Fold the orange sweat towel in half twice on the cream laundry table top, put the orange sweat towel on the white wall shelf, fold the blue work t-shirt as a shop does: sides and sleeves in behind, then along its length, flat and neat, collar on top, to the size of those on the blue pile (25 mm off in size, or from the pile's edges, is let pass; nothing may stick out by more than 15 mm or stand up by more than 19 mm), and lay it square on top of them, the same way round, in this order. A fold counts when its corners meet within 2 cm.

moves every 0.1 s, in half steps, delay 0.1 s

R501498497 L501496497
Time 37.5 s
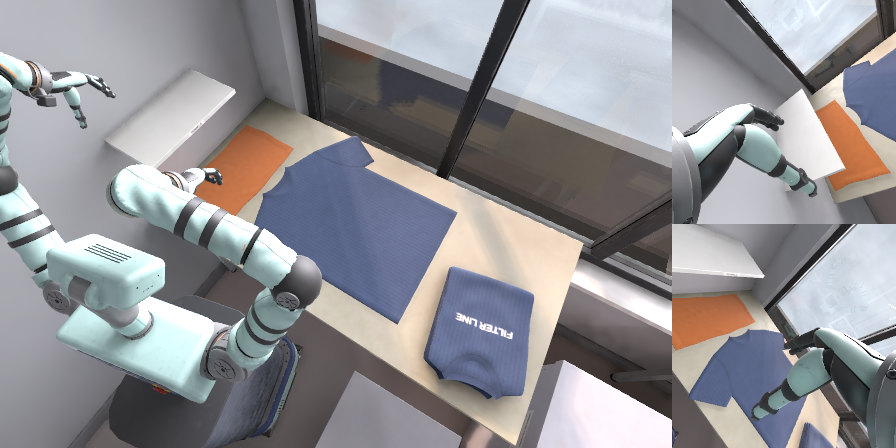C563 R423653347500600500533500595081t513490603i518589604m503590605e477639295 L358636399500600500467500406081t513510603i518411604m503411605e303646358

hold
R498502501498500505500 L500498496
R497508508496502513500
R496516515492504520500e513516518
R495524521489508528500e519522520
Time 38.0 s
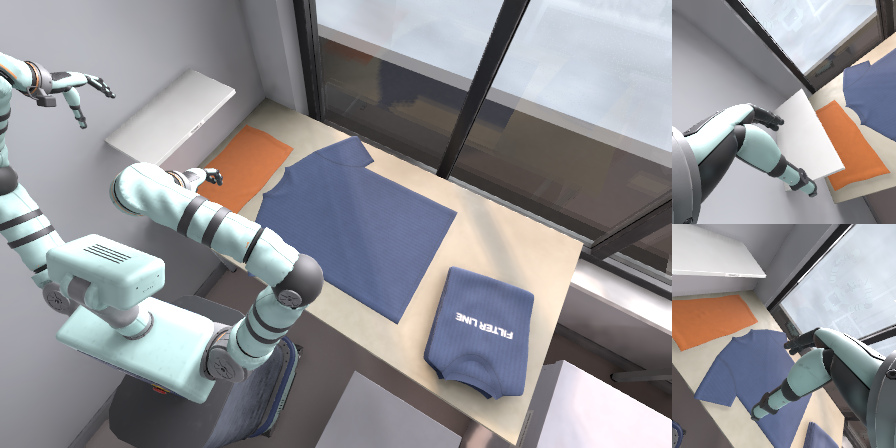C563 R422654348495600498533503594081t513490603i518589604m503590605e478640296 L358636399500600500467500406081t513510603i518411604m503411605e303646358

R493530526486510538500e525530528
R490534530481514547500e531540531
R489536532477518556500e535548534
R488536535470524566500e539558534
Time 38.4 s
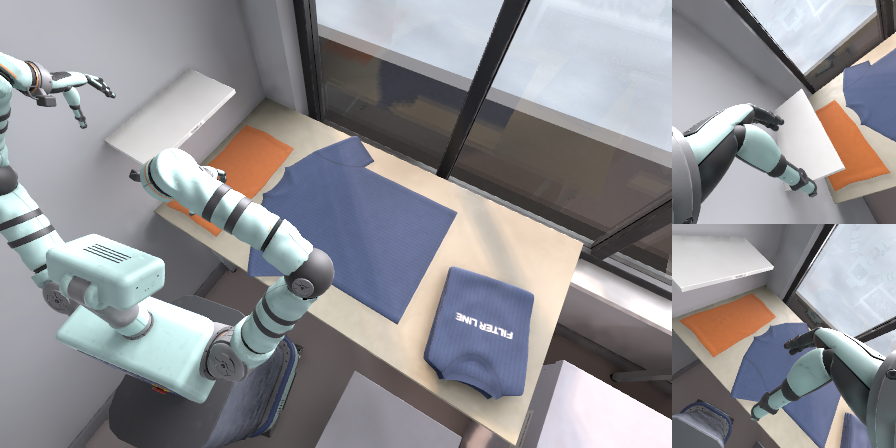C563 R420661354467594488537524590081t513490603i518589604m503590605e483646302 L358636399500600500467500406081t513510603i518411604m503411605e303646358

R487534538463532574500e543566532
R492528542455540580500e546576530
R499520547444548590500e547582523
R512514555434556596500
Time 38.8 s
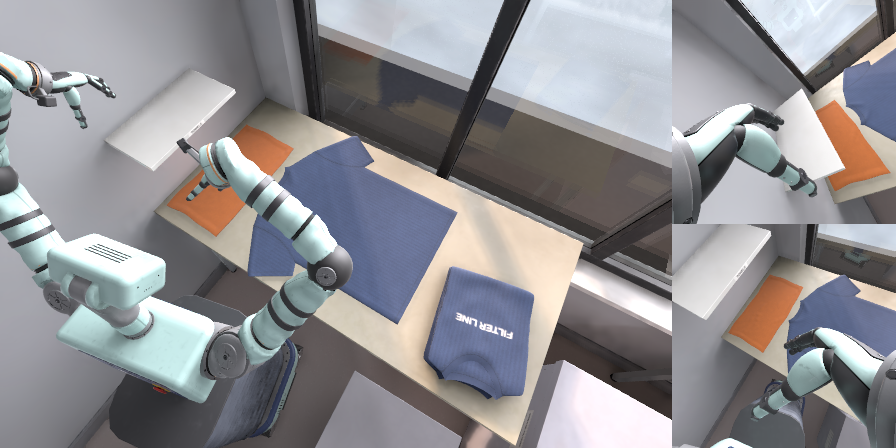C563 R415668363420557480531566568081t513490603i518589604m503590605e492660309 L358636399500600500467500406081t513510603i518411604m503411605e303646358

R532510564422562599500
R558510576409568605500
R586518587399570611500
R618534593390568615500
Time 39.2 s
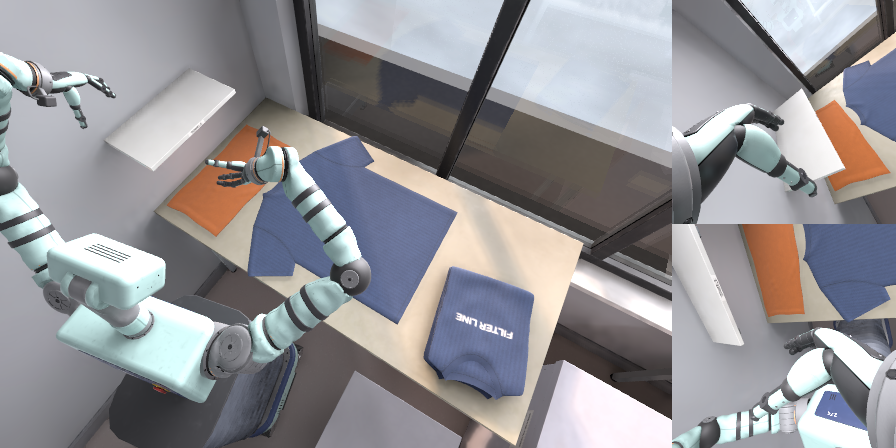C563 R421668379403482515483598510081t513490603i518589604m503590605e502680310 L358636399500600500467500406081t513510603i518411604m503411605e303646358

R647560594383568619500e535604462
R675592587379568625500e530602449
R701612576386570635500e524592441
R715604565409578630500
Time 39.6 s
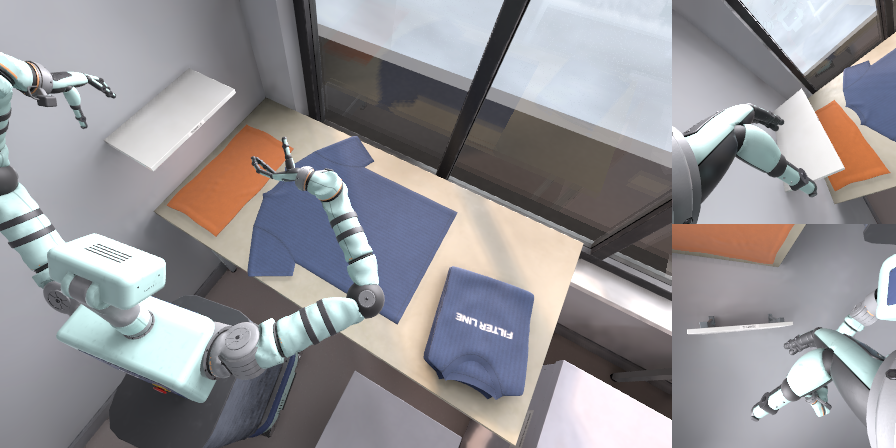C563 R455681402463464585409532474081t513490603i518589604m503590605e511702301 L358636399500600500467500406081t513510603i518411604m503411605e303646358

R712580549436584610500
R698564529452584591500
R681572508457580580500
R662586484456576573500e497528495
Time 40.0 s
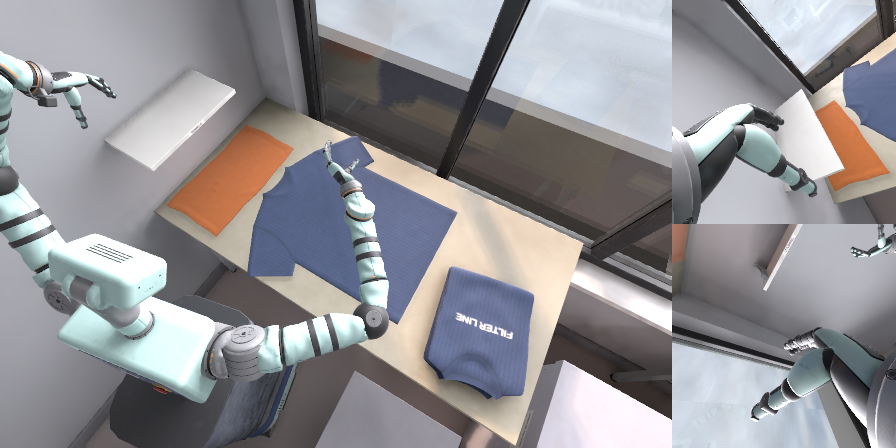C563 R504702414532516593421450536081t513490603i518589604m503590605e513713292 L358636399500600500467500406081t513510603i518411604m503411605e303646358

R640596462455570571500e497528495
R613594444457562566500e498524496
R589584436458554559500e497518499
R565568432460546554500e498510501
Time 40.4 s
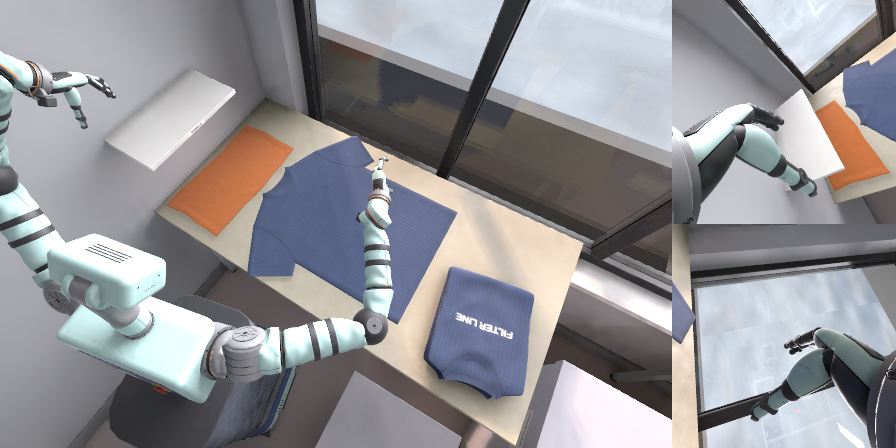C563 R536725406549567556484443581081t513490603i518589604m503590605e513718290 L358636399500600500467500406081t513510603i518411604m503411605e303646358

R539554431462536550500e499506503
R522540436467526546500e499504503
R509528442470518539500e498502505
R498522447472512534500e498502505
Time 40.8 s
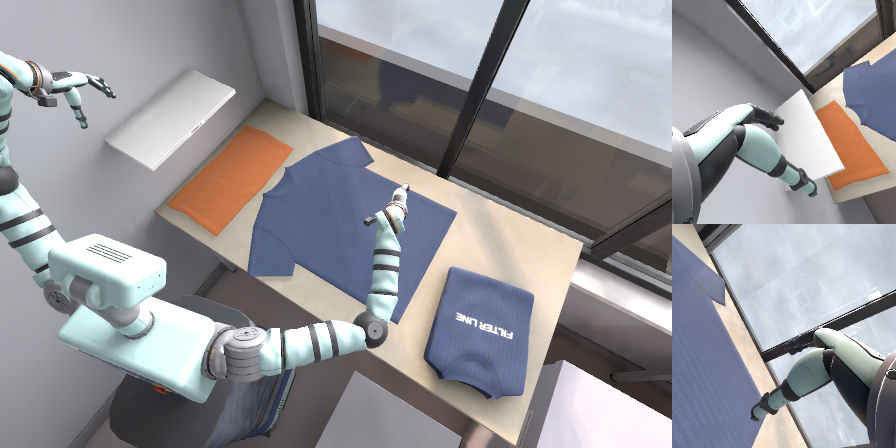C563 R546740390528593522526470592081t513490603i518589604m503590605e513719288 L358636399500600500467500406081t513510603i518411604m503411605e303646358

R493516454477506529500e498502505
R493508463483504524500e498502505
R491502473487502518500e499500507
R493500481490500512500e499500507
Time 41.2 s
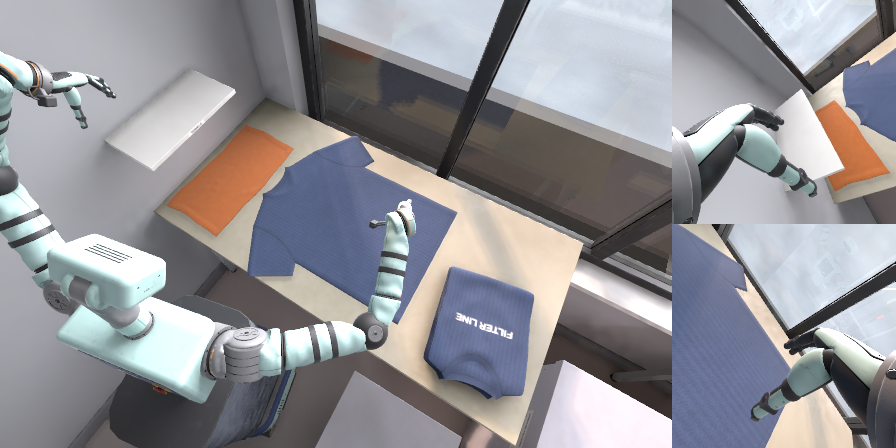C563 R545745380506600505536493593081t513490603i518589604m503590605e513720288 L358636399500600500467500406081t513510603i518411604m503411605e303646358

R495498489495500507500
hold
hold
hold
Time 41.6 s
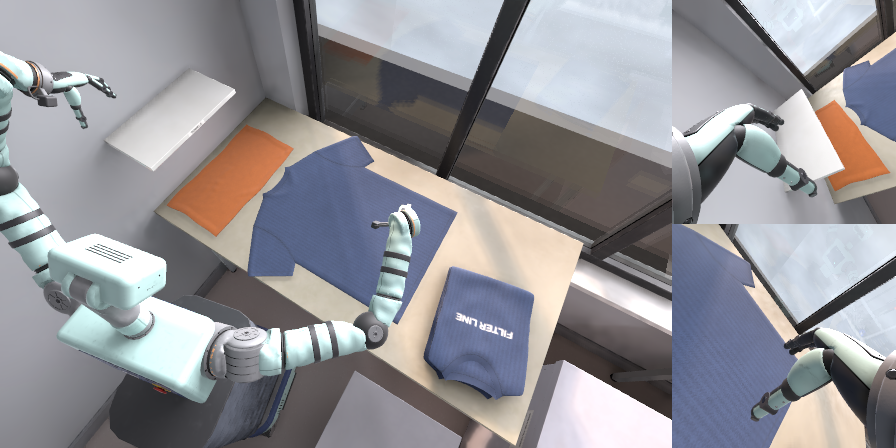C563 R544746377500600500536500593081t513490603i518589604m503590605e513720288 L358636399500600500467500406081t513510603i518411604m503411605e303646358

hold
hold
R496494497
R496492497
R496494497
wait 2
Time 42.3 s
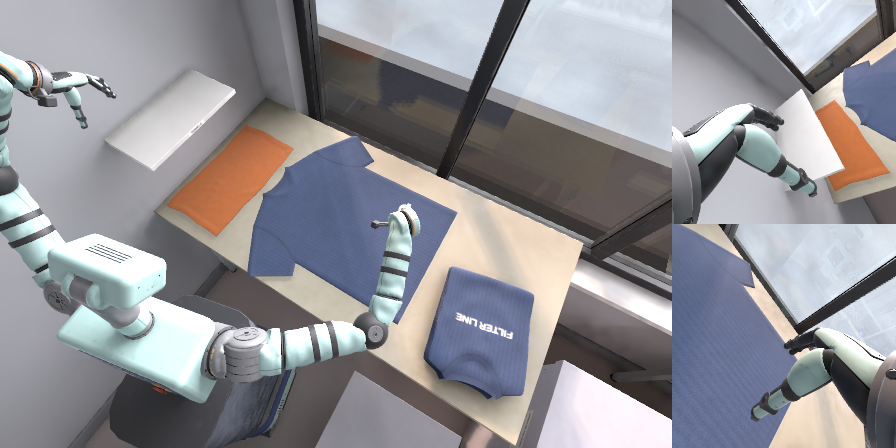C563 R544745377500600500536500593081t513490603i518589604m503590605e513719288 L358636399500600500467500406081t513510603i518411604m503411605e303646358

Rt500501500i500499500m500498500 L524504490500502500500t500499501i500501501m500502500
Rt500507501i500493501m500493500 L553514480500504500500t500493501i500507501m500507500
Rt500512501i500488501m500488500 L566518476500504500500t500489501i500512501m500512500
Rt500515501i500486501m500488500 L570520474500506500500t500486501i500510500m500512500
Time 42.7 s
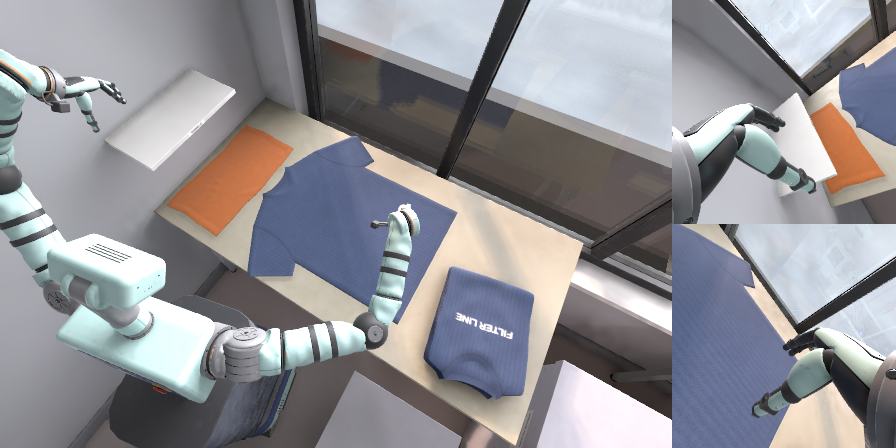C563 R544745377500600500536500593078t513494604i518584605m503585605e513719288 L366639396500600500465500406077t513506604i518417606m503415605e306646359

Rt500512500i500488500m500488500 L570524474500506500500t500488500i500506499m500512500
Rt500511500i500490500m500488500 L568528475501506497500t500489500i500507499m500512500
Rt500510500m500496500 L569532477501506497500t500495500i500509500m500505500
Rt500502500i500499500m500499500 L570536479500506500500t500496500i500504500m500504500
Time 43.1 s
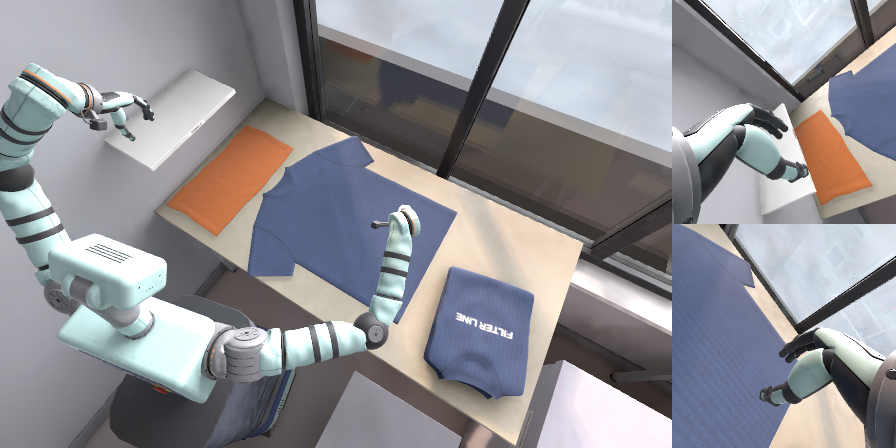C563 R544745377500600500536500593047t513509605i518569606m504570605e513719288 L383645391500600501461500408049t513491605i518428606m503431605e313645360

Rt500503500i500497500m500498500 L570540479499506498500t499500500i500499500m500501500
Rt501517497i500488498m500492499 L570544479499506498500t500492499i500504499m500504499e545514522
Rt499500500i500499500m500498500 L568546480499506498500t500499500i500502500m500501500
Rt500496500m500500501 L565548483500508500500t501493500i500505500m500503500
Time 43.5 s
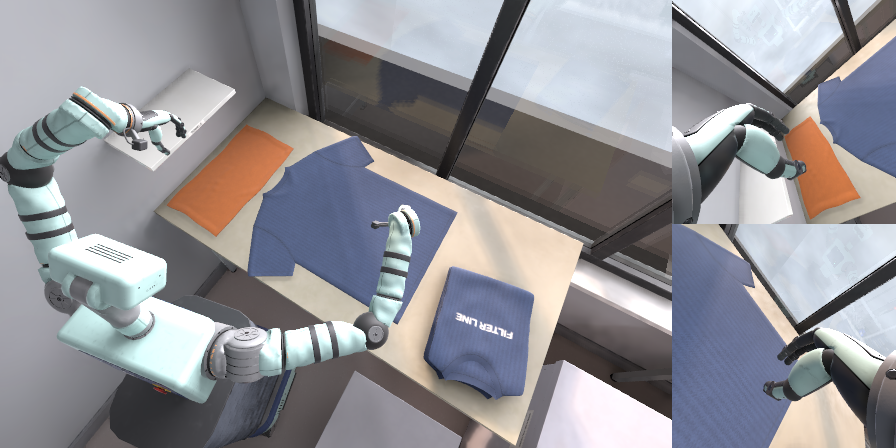C563 R544745377500600500536500593030t513520604i518561605m504565605e513720288 L401656386500600500457500410040t513486604i518433605m504434605e324647365

Rm500502501 L564552484500506500500t500502500i500500501m500499500
Rt500496500 L563556487499506498500i500499500
Rm500500499 L561562492501506497500i500499500m500499500
L560570495501504497500
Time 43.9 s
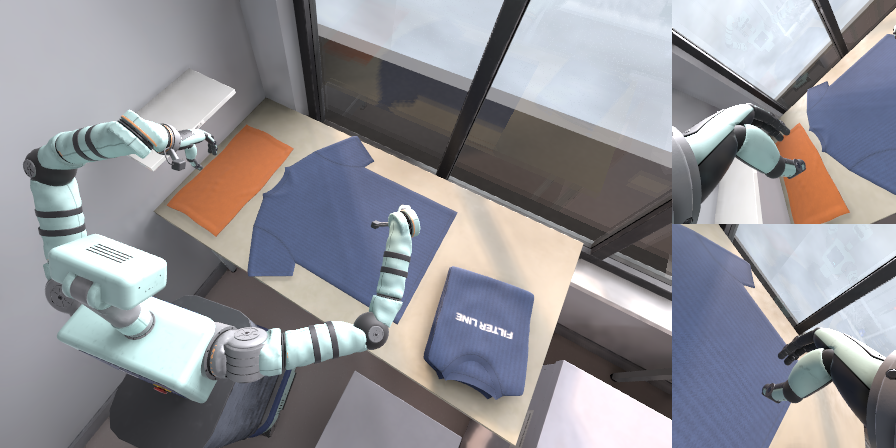C563 R544745377500600500536500593041t513512604i518566606m504567606e513719288 L416669384500600500453500412041t513487604i518433606m504433605e334651369

L558576496499504498500
L556578497500506500500
L552582497
L547584495501504497500e544552525
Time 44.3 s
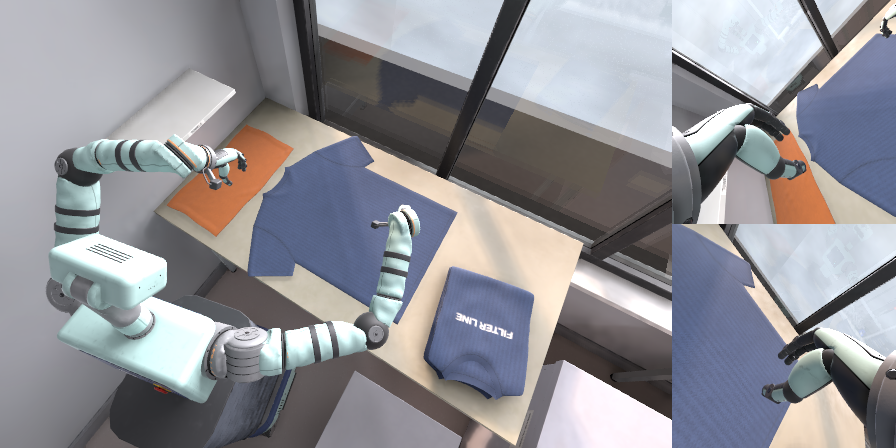C563 R544745377500600500536500593042t513512604i518566606m504567605e513719288 L428685384499600500450500413042t513488604i518434606m504433605e342656372

L543582492501506497500
L538582490
L531582487
L527578482499498498500
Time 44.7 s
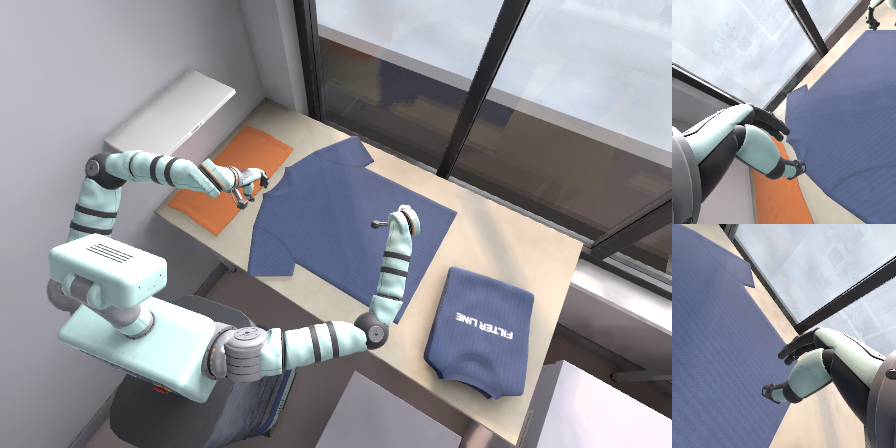C563 R544745377500600500536500593042t513512604i518566606m504567605e513719288 L438704382500600500448500415042t513488604i518434606m504433605e351666376

L524576481499496498500
L521576483500494500500
L518574482500492500500
L516574483500492500500
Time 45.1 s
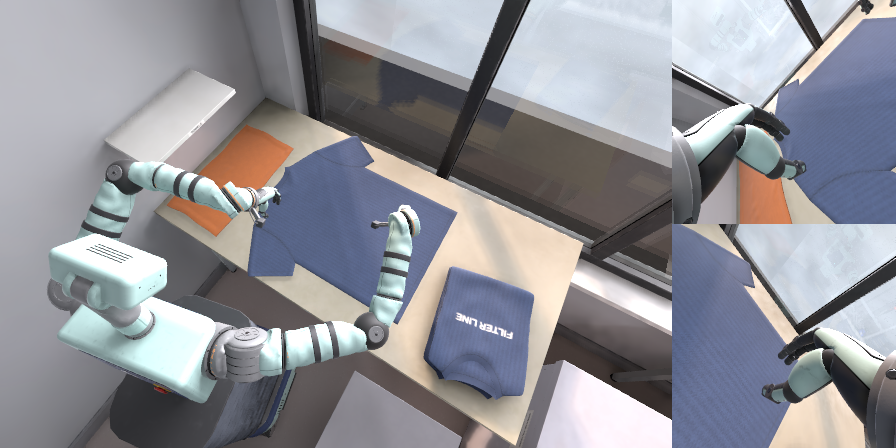C563 R544745377500600500536500593042t513512604i518566606m504567605e513719287 L444722379500600500451500413042t513488604i518434606m504433605e358674377

L515570486502494499500
L512568487501494497500
L509564487499494498500
L507558487500494500500
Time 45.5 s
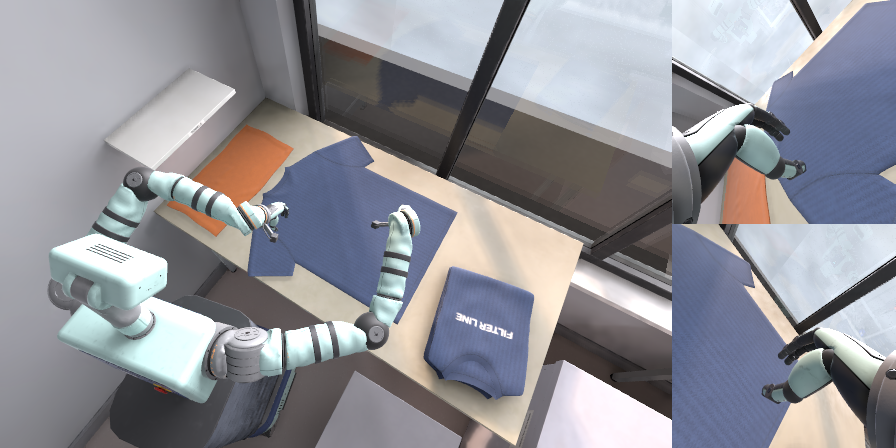C563 R544745377500600500536500593042t513512604i518566606m504567605e513719288 L448739376500600500456500410042t513488604i518434606m504433605e365681376

L503532492
L498508496
hold
hold
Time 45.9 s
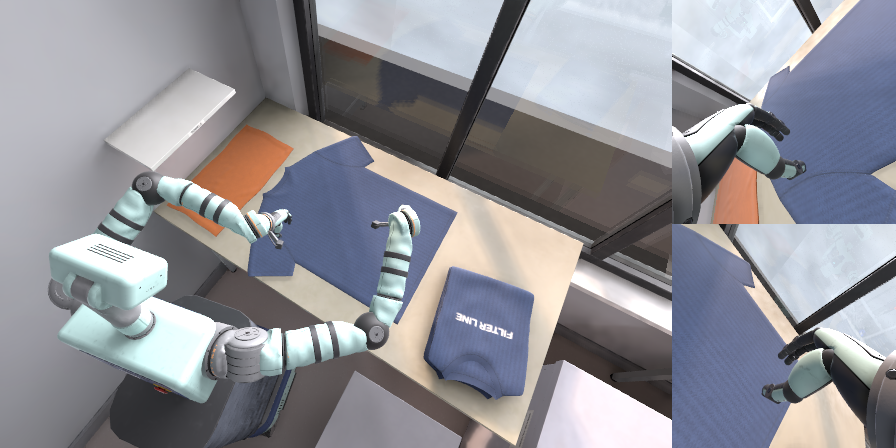C563 R544745377500600500536500593042t513512604i518566606m504567605e513719288 L449745375500600500458500409042t513488604i518434606m504433605e368685376

hold
hold
L496494497
hold
L496494497
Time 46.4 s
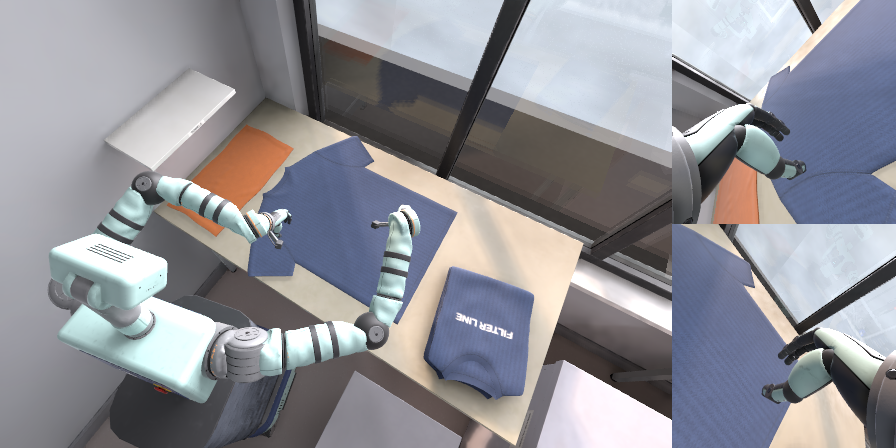C563 R544745377500600500536500593042t513512604i518566606m504567605e513719288 L448745375500600500458500409042t513488604i518434606m504433605e368685376

hold
hold
hold
R497500499 L497502499
R497512499e501516506 L498514501e503522505
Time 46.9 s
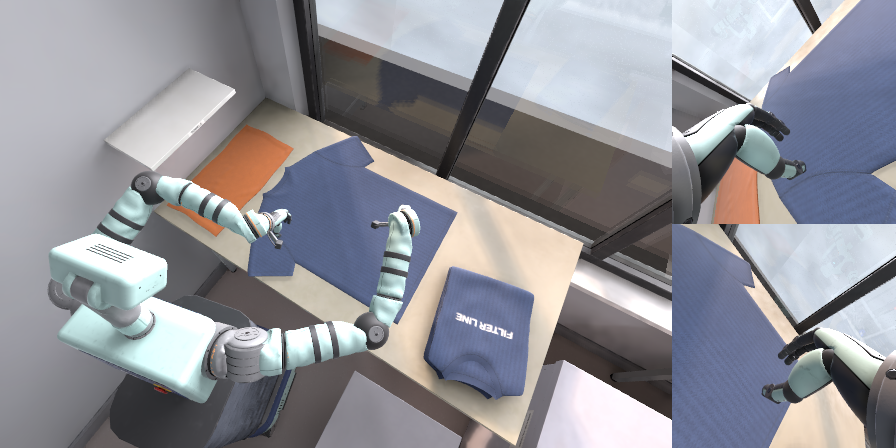C563 R544746377500600500536500593042t513512604i518566606m504567605e513720288 L448745374500600500458500409042t513488604i518434606m504433605e368685376

R497530499e504530504 L498528501498500501500e504536512
R498544501498500501500e508538503 L498542501e507542514
R500552500e510542502 L498550501e508544516
R499548498e509544500 L498548501e508544516
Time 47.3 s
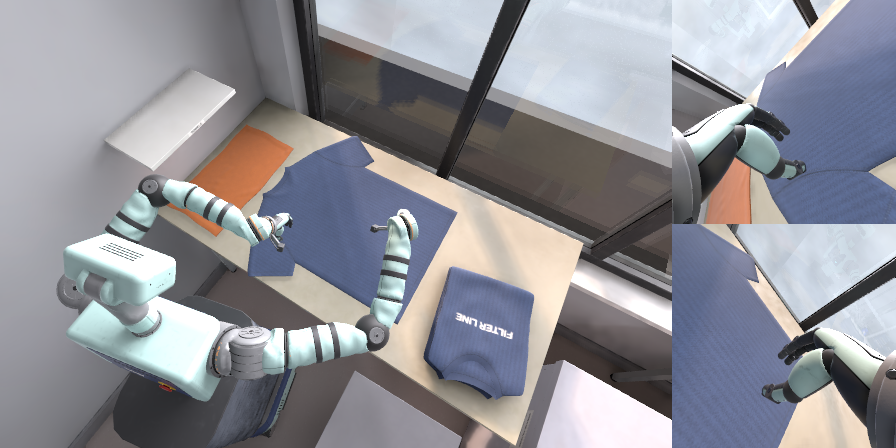C563 R544754377499600499536501593042t513512604i518566606m504567605e514725287 L448754375499600499457499410042t513488604i518434606m504433605e369691378

R497536499e509538500 L497538499e507538514
R496530497e510536502 L496532496e507536514
R496534497e510538502 L496536497e507540514
R497534499e510536502 L497534499e509536513
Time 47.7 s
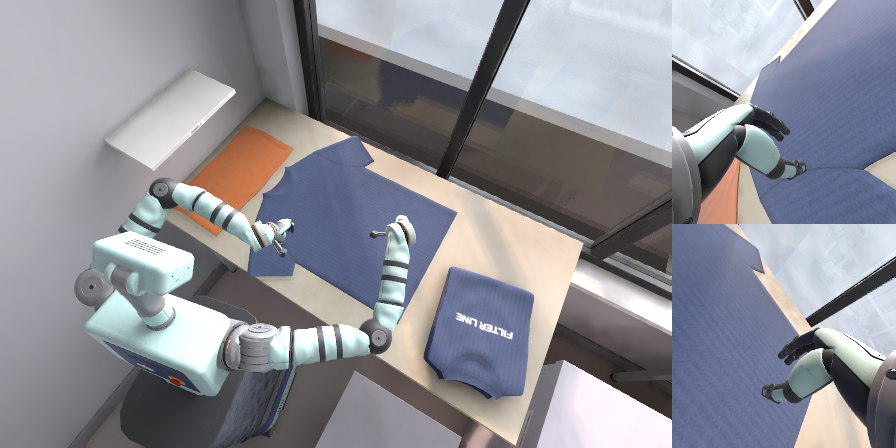C563 R544764377500600499536501593042t513512604i518566606m504567605e516733286 L448763375500600499457499410042t513488604i518434606m504433605e370700381

R497536499e509536500 L497536499e509536513
R498534496e509532500 L496534497e510534511
R497524495e508524498 L498528496e509524509
R496514496502500499500e508520498 L497518495e507518505
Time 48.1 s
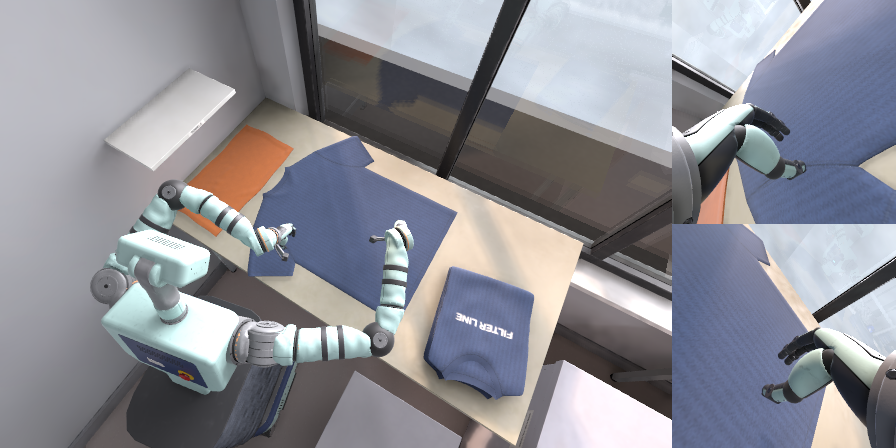C563 R544773377499600499536501593042t513512604i518566606m504567605e519740285 L448772375500600499457499409042t513488604i518434606m504433605e372707384

R496500496e504510500 L496502496502500499500e504504500
Re502500504 Le502496499
R497490495
hold
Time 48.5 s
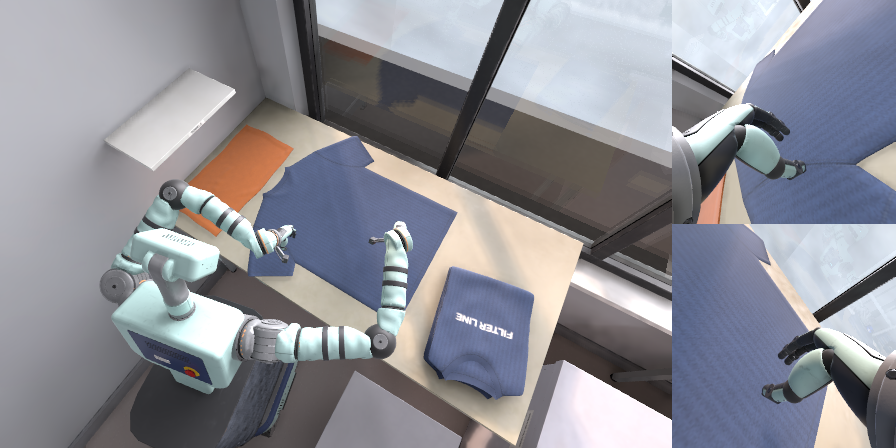C563 R544774377500600500536500593042t513512604i518566606m504567605e520741284 L448773375500600500457500410042t513488604i518434606m504433605e373707384

hold
hold
B500500503
B501499510
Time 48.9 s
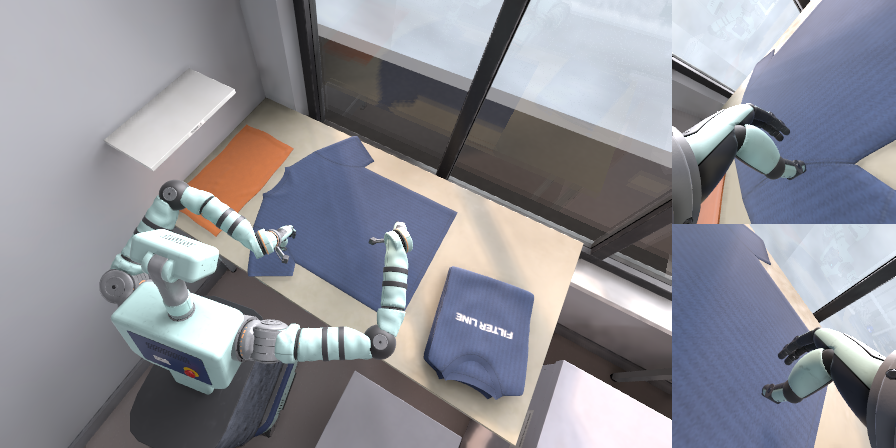C563 R544774377500600500536500593042t513512604i518566606m504567605e520741284 L448774375500600500458500409042t513488604i518434606m504433605e373708384

B503497519
B505496528
B506495537
B506493545
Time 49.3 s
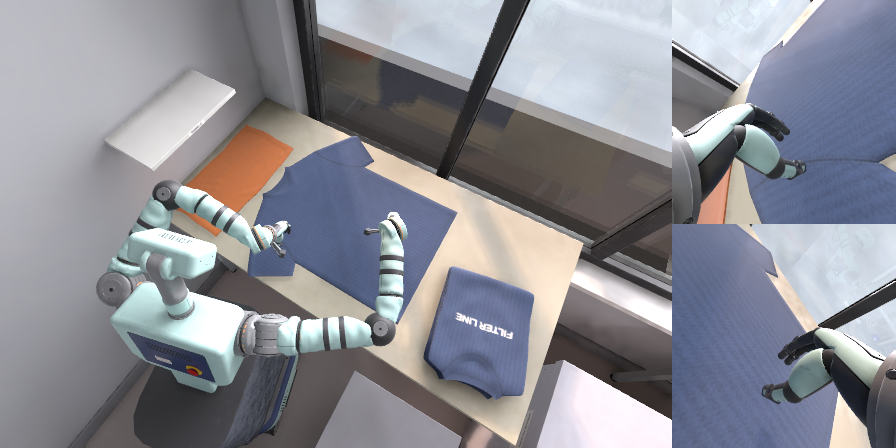C563 R538774389500600500530500595042t513512604i518566606m504567605e520741292 L443774380500600500464500407042t513488604i518434606m504433605e368708384

B507492553
B509492560
B510491565
L498498501 B511491570
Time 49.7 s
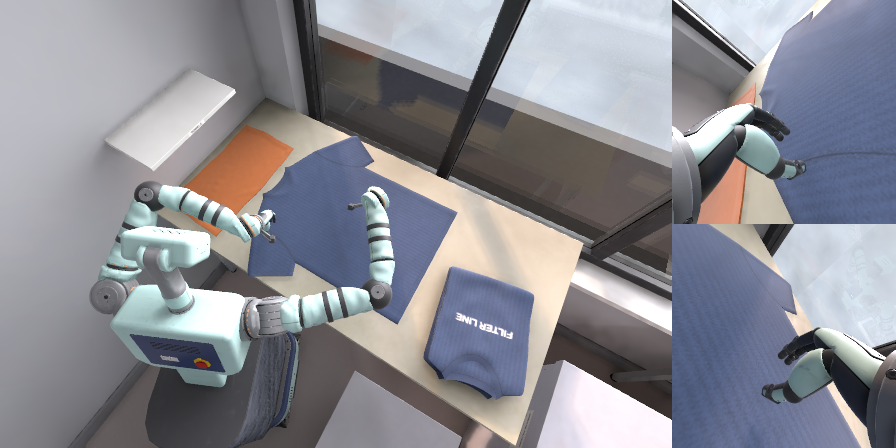C563 R520774417500600500513500599042t513512604i518566606m504567605e520741317 L428773392500600500480500402042t513488604i518434606m504433605e355708384

B511490574
B511490577
B512490579
B512489579
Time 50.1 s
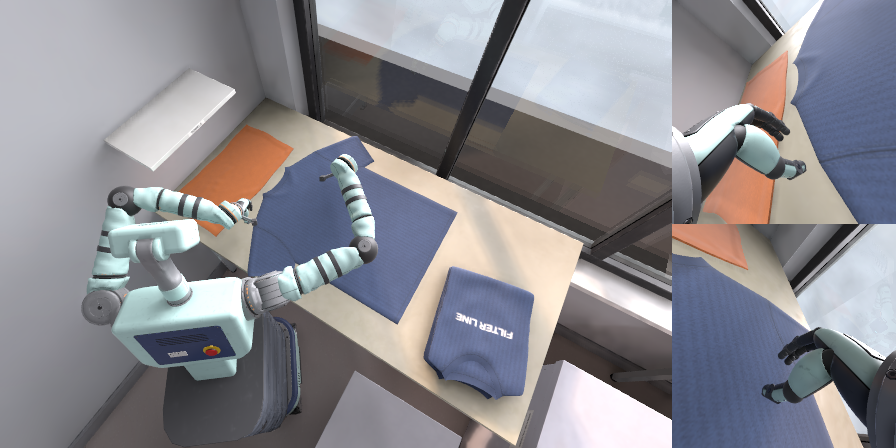C563 R489774450500600499490501599042t513512604i518566606m504567605e512741352 L405773404500600500503500400042t513488604i518434606m504433605e336708379

B512489579
B512490578
B511490576
B511490572
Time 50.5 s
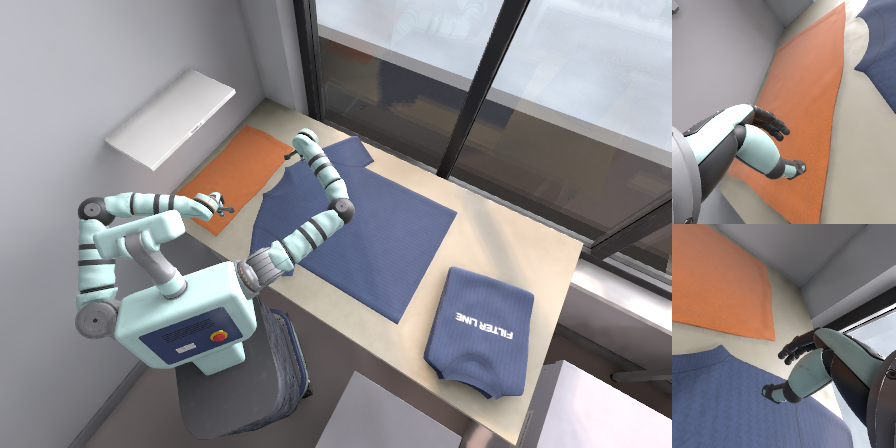C563 R449774476500600499466501594042t513512604i518566606m504567605e495741386 L379774411500600500527500404042t513488604i518434606m504433605e318708370

B510491567
B509492562
B508492556
B507493549
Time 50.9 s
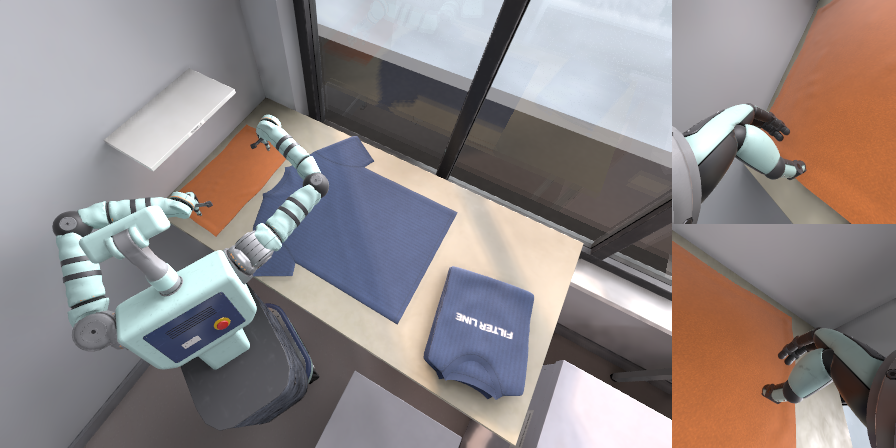C563 R412774489500600499448501585042t513512604i518566606m504567605e474741411 L356773412500600500546500411042t513488604i518434606m504433605e305708359

R501496497 B506494541
B505495533
B504497524
B502498515
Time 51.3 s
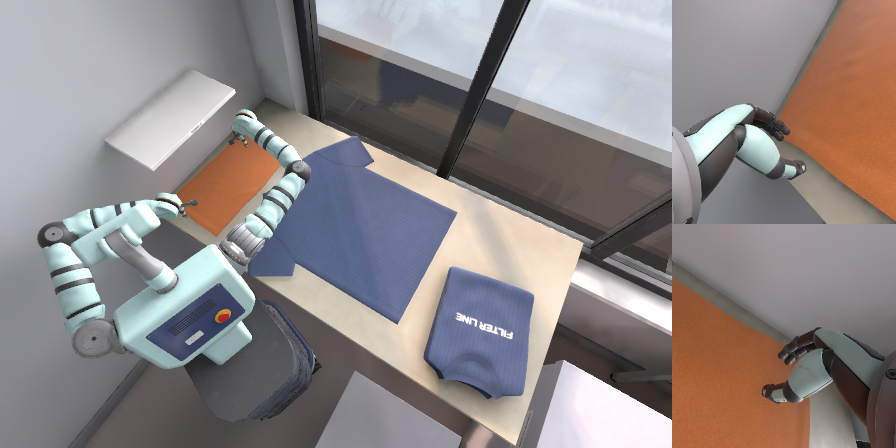C563 R390774493500600499438501578042t513512604i518566606m504567605e459741425 L343774410500600500557500417042t513488604i518434606m504433605e298708350

hold
hold
hold
hold
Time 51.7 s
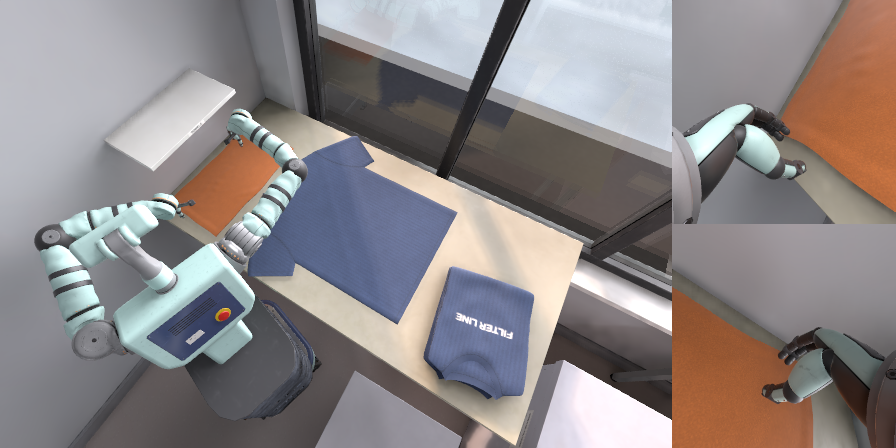C563 R386774494500600500437500577042t513512604i518566606m504567605e456741427 L342773409500600500558500419042t513488604i518434606m504433605e296708348

hold
R501496511 L490498512
R504498527500502500500 L483498524500498500500
R505500533 L480500532500496500500
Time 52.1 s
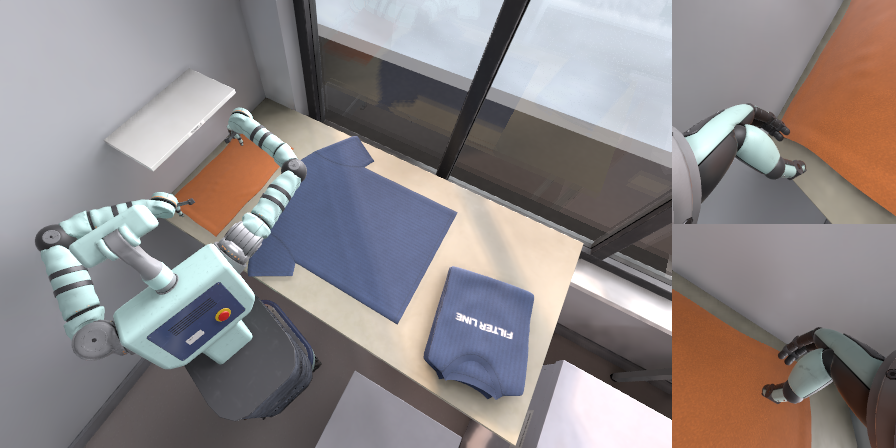C563 R387774496500600499437501578042t513512604i518566606m504567605e455741428 L340774412500600500558500419042t513488604i518434606m504433605e296708349

R505502533502502499500 L478502533
R505504533502504499500 L478504533502496499500
R504504531 L479506530
R504506530503502501500 L480508528
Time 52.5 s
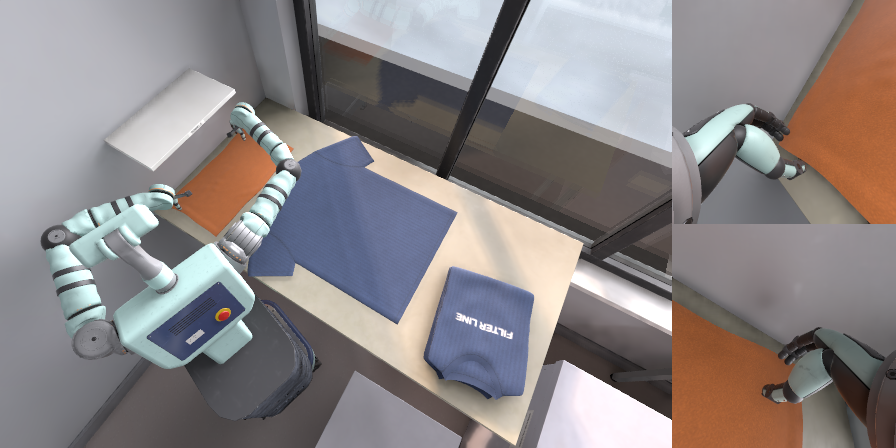C563 R388775504500600499439501579042t513512604i518566606m504567605e449745430 L336775420500600499561499420042t513488604i518434606m504433605e296712350

R503508528503504501500 L482510527501496502500
R504510525 L485512523
R504512521 L487514520502498499500
R503516514 L489516514
